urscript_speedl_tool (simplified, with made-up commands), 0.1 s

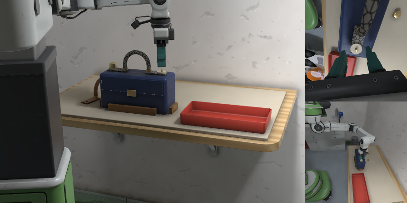R 21 402 1616, 1 100 0, 0 0 100, 45. Base. Camera 595, -1 32 95, 100 3 0

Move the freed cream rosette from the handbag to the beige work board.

speedl(in_tool([0.000, -0.001, 0.041, 0.00, 0.00, 0.00]), a=5)
rq_move(132)
set_base([0.000, 0.000, 0.00])
